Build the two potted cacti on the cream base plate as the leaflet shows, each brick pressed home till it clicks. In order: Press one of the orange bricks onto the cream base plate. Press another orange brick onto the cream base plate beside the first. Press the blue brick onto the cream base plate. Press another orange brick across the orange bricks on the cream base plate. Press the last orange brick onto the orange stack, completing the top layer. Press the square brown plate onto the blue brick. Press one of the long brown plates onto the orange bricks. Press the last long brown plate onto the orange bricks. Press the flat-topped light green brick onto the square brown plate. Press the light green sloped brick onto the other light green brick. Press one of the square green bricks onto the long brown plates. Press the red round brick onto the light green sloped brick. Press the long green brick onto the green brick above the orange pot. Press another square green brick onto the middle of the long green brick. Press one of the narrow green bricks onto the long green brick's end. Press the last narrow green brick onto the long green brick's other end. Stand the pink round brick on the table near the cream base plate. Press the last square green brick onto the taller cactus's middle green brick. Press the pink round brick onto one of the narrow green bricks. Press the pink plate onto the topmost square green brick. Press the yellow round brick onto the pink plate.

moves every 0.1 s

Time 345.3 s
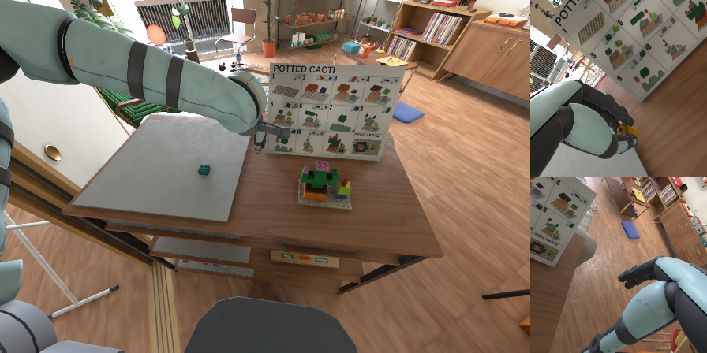C551 R603529314496600493552508585081t513490603i518589604m503590605e627516239 L498581341500600500487500401008t513471604i521452605m505450605e426509303 E507543

L552492490
L552492491
L551492491501501500500
L548493491
L543495492500501499500
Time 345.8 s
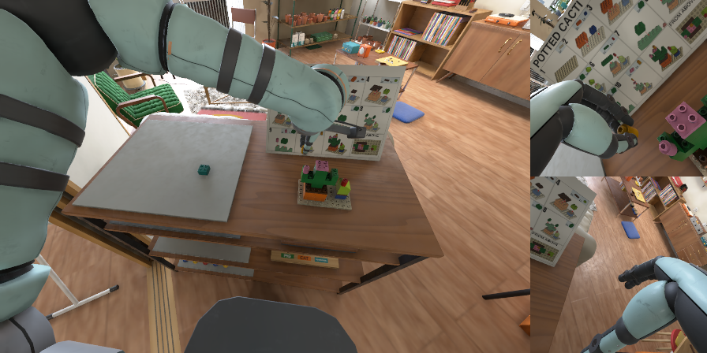C551 R603529314496600493552508585081t513490603i518589604m503590605e626516239 L527577337499600500486500401008t513471604i521452605m505450605e453508304 E507543

L536499494
L524506495
L513511497
L505509499
L500505499
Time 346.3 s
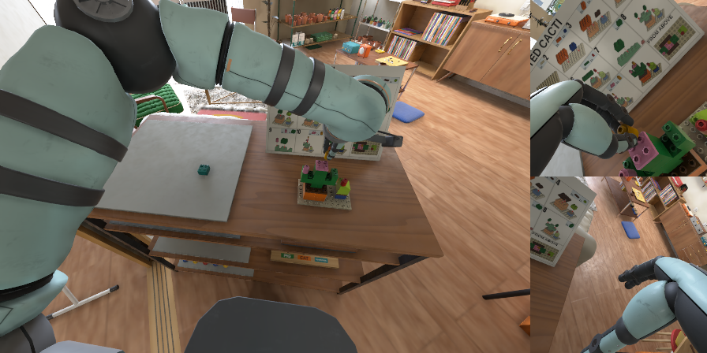C551 R603529314496600493552508585081t513490603i518589604m503590605e626516239 L539581335500600499486499401008t513471604i521452605m505450605e465513303 E507543

L498503499
hold
L498500500
hold
L499499499
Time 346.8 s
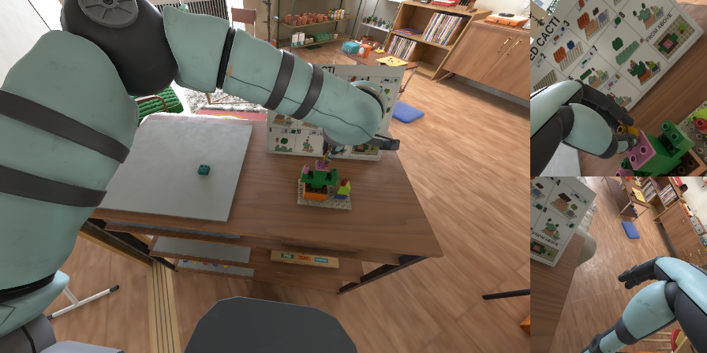C551 R603529314496600493552508585081t513490603i518589604m503590605e626516239 L539583335500600500486500401008t513471604i521452605m505450605e465513303 E507543

hold
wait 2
Lt500490497i498506498m501505497
L497499499
hold
hold
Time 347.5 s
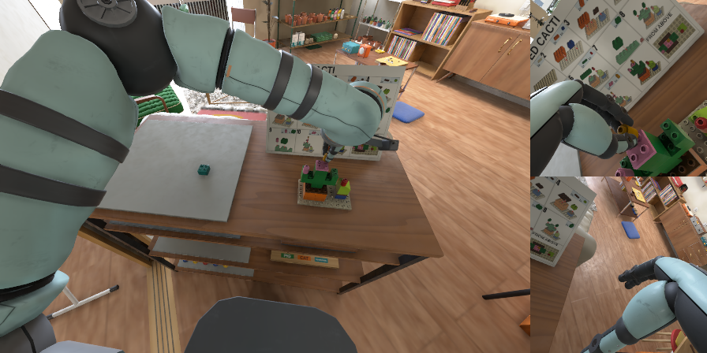C551 R603529314496600493552508585081t513490603i518589604m503590605e626516239 L539583335500600500486500401008t513471605i520452605m506449604e465513304 E507543

L498498499
hold
hold
L499501498501500499500
L499502497501500498500
L499502497
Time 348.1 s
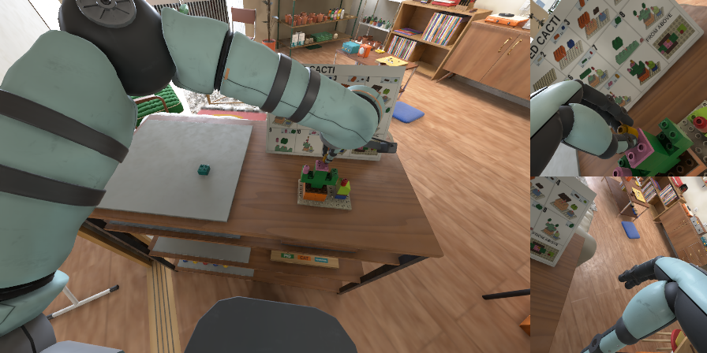C551 R603529314496600493552508585081t513490603i518589604m503590605e626516239 L539584335502600501486501401008t513471605i520452605m506449604e464513304 E507543

L499501498
L498500499
hold
L499499498
hold
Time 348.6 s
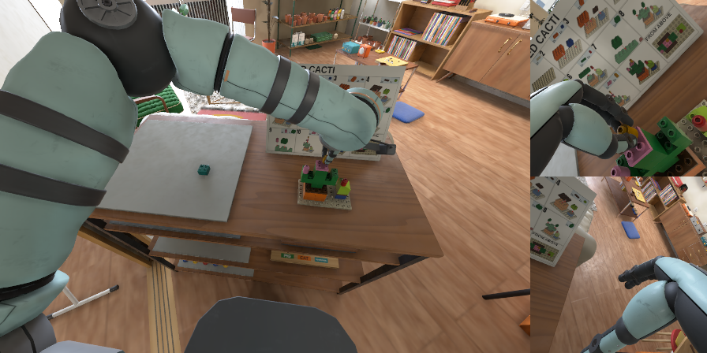C551 R603529314496600493552508585081t513490603i518589604m503590605e626516239 L539584334502600500486501401008t513471605i520452605m506449604e464514304 E507543

L500499499
hold
L499499500
hold
L498501500
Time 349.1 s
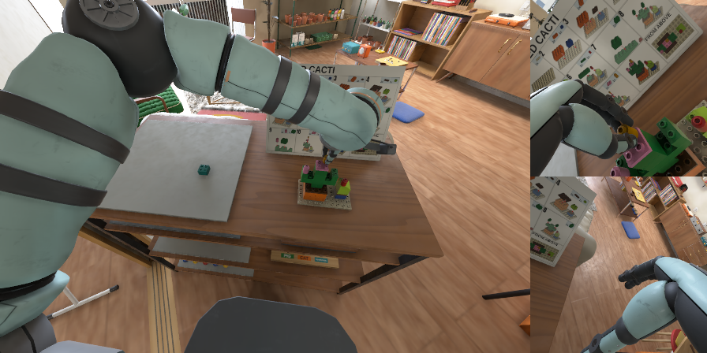C551 R603529314496600493552508585081t513490603i518589604m503590605e626516239 L539584335502600500486501401008t513471605i520452605m506449604e465514304 E507543

L498502499
L499502499
hold
L498500499
hold
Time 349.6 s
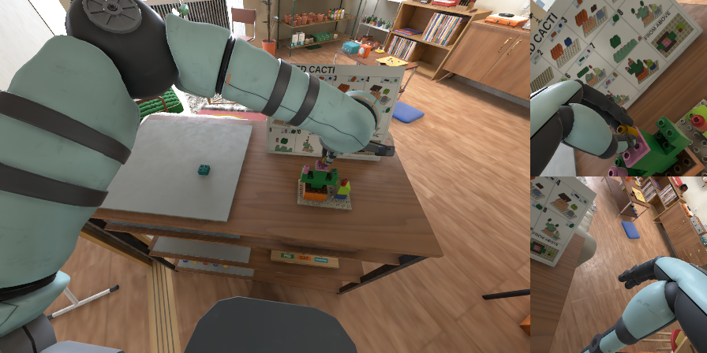C551 R603529314496600493552508585081t513490603i518589604m503590605e626516239 L539585335502600500486501401008t513471605i520452605m506449604e465514304 E507543

L499499499
L499498499
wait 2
Lt501495498i499503499m500503499
L499499499t500499500i500501500m500501500
Lt500501500i500499500m500499500
L499496498t500501500i500498500m500498500
L499488498t500502500i500497500m500497500
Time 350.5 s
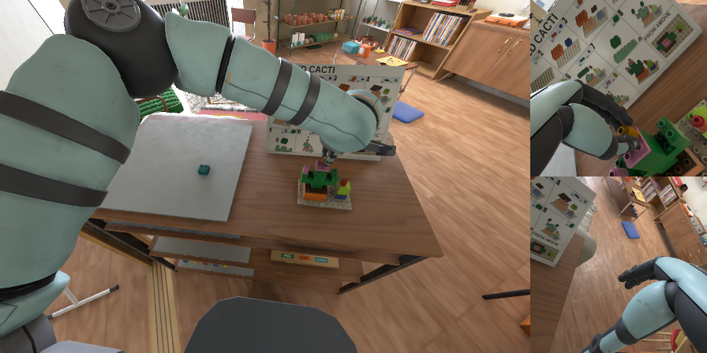C551 R603529314496600493552509585081t513490603i518589604m503590605e626516239 L539584334502600500486501401012t512473605i520450605m506447605e465514304 E507543

L498479499t500503500i500497500m500497500
L496472498t500508500i500490500m500491500
L492469497t500513500i500486500m500486501
L481469493500500501500t500516500i500482500m500483501
L470472490t500517500i500483500m499483501
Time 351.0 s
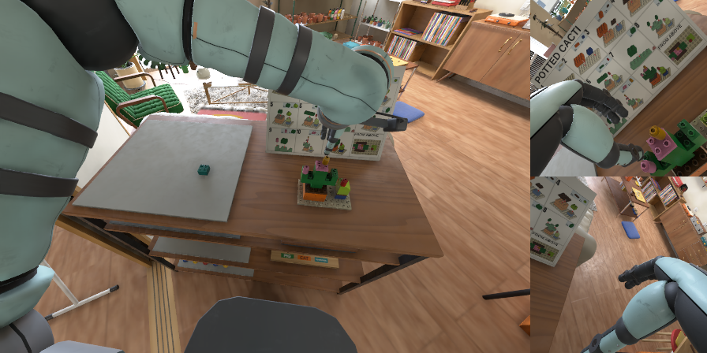C551 R603529314496600493552509585081t513490603i518589604m503590605e626516239 L533569332501600501486501401042t512487605i520433606m506431606e459506301 E507543

L464482488m499490500
L462492487
L465497488499500501500
L470499490
L477500492
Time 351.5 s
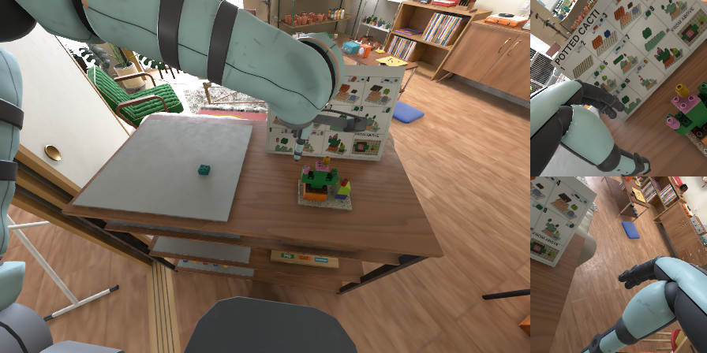C551 R603529314496600493552509585081t513490603i518589604m503590605e627516239 L516566327501600501485501401060t512497605i520425606m505424606e442499299 E507543

L483500493
L490499496
hold
hold
L499499499
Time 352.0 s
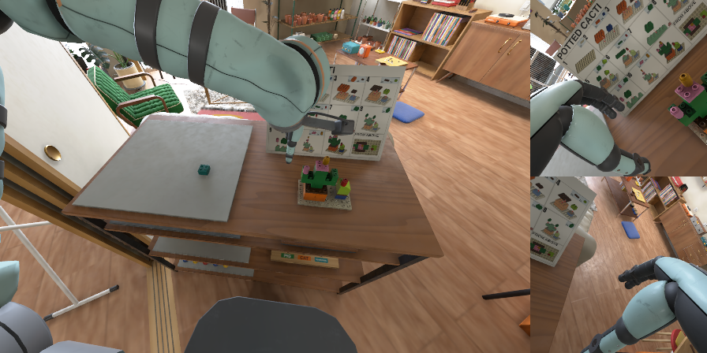C551 R603529314496600493552509585081t513490603i518589604m503590605e627516239 L513566326501600500485500401060t512497605i520425606m505424606e438498298 E507543

hold
hold
hold
hold
hold
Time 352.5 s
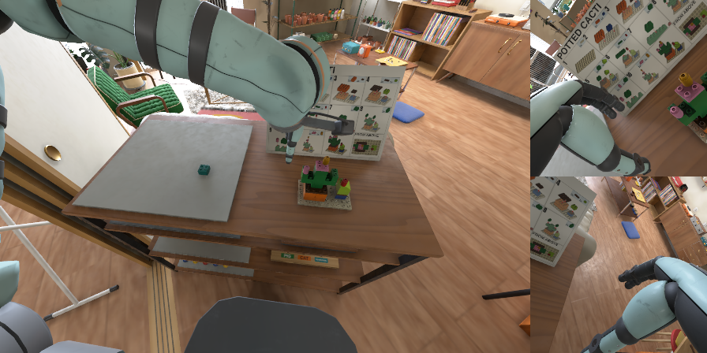C551 R603529314496600493552508585081t513490603i518589604m503590605e627516239 L513566326500600500485500401060t512497605i520425606m505424606e438498298 E507543

hold
hold
hold
hold
hold
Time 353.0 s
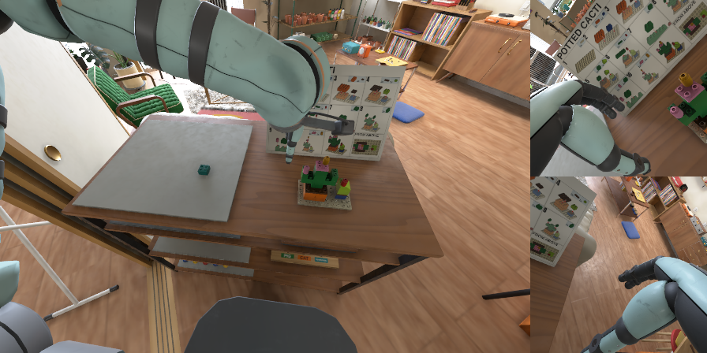C551 R603529314496600493552508585081t513490603i518589604m503590605e627516239 L513566326500600500485500401060t512497605i520425606m505424606e438498298 E507543

done
